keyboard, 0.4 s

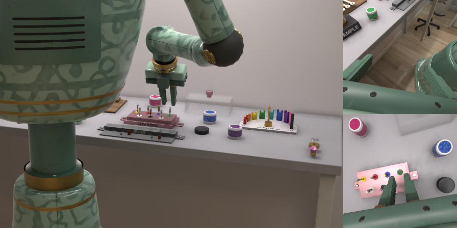R 1 479 1607, 9 92 38, 97 1 -25, 18. L -467 494 1423, 73 63 27, 18 20 -96, 110. Base. Camera 554, 1 31 95, 100 -2 0

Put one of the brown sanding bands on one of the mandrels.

R> a12 f2 s68 k1 q5
